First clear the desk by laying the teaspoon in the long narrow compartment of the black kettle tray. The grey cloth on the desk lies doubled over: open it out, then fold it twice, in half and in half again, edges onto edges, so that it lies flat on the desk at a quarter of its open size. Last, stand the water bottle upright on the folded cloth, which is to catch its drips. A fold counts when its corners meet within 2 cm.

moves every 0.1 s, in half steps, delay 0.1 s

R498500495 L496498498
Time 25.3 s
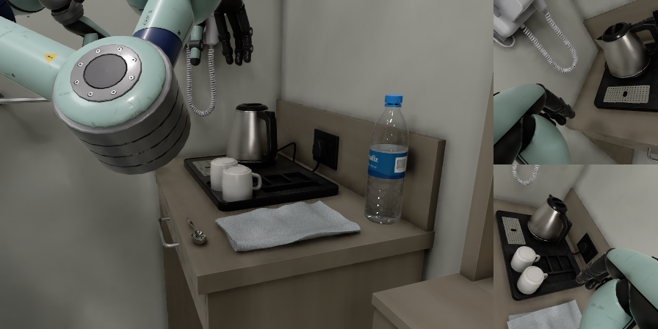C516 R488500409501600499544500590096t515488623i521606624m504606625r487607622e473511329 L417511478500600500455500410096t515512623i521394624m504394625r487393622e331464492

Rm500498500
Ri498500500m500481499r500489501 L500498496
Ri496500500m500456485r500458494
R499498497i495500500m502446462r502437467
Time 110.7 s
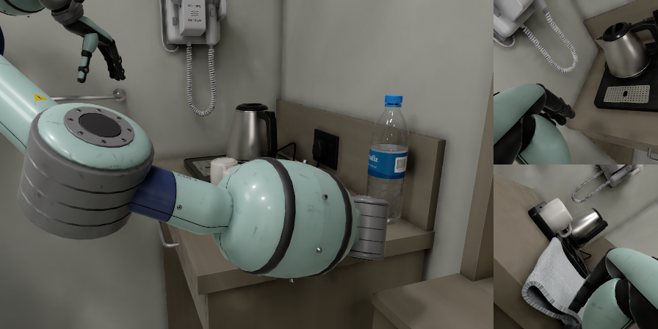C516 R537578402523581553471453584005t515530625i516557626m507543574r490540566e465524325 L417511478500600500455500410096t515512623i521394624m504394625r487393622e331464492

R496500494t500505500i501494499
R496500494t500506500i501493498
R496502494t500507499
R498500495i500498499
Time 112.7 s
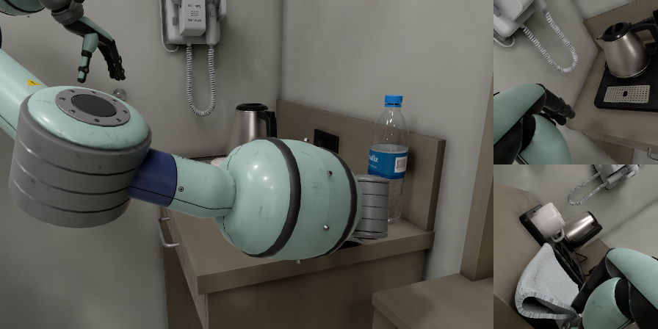C516 R537571402523581553471453584000t515535625i516552626m507545563r490543556e465520322 L417511478500600500455500410096t515512623i521394624m504394625r487393622e331464492

hold
hold
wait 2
R496492500499500502500
R490468524489500504500
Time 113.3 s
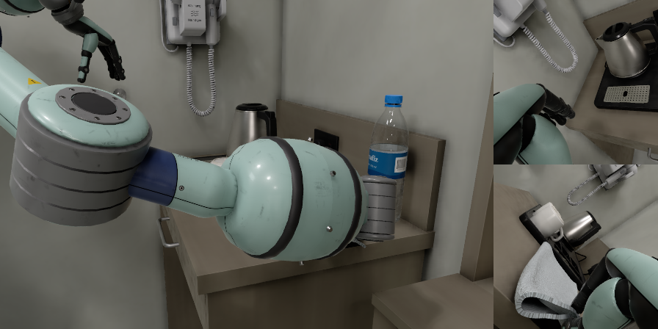C516 R538571401523581553471453584000t515535625i516552626m507545563r490543556e465520322 L417511478500600500455500410096t515512623i521394624m504394625r487393622e331464492

R484442552480498506500
R479434572472496507500
R474446576470496508500
R478462563474496508500e547446558
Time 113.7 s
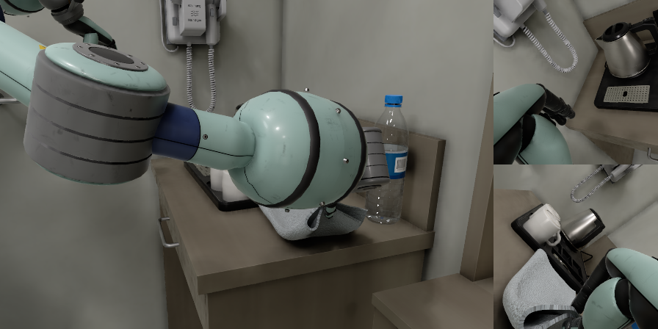C516 R536562411519589543472463589000t515535625i517552626m507545563r490543556e471509323 L417511478500600500455500410096t515512623i521394624m504394625r487393622e331464492

R484478548479498507500e533480560
R484486541482498505500e523512562
R484488548483498503500e515538570
R483500558480498504500e511562592
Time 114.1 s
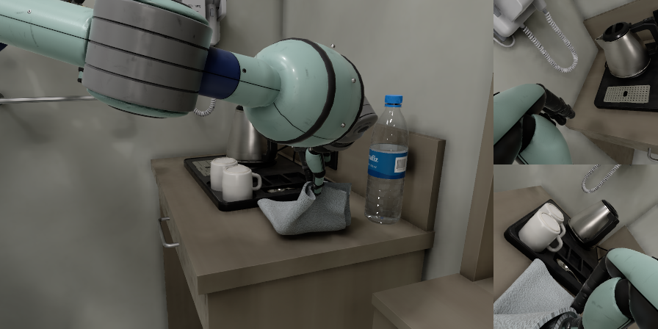C516 R533557424513596526471478593000t515535625i517551626m507545563r490543556e478500332 L417511478500600500455500410096t515512623i521394624m504394625r487393622e331464492

R483508567478498505500e506572612
R482514574478496505500e502568630
R483526576477496507500i502486495e497550640
R483536572478498505500e495534644
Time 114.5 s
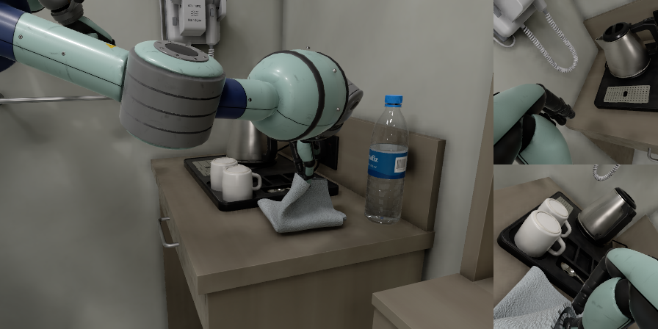C516 R531560436508599511470492595000t515534625i517551625m507545563r490543556e480511349 L417511478500600500456500410096t515512623i521394624m504394625r487393622e331464492

R485540559479498503500e491516633
R486542542481498502500
R489544523488498503500
R492536507493498501500
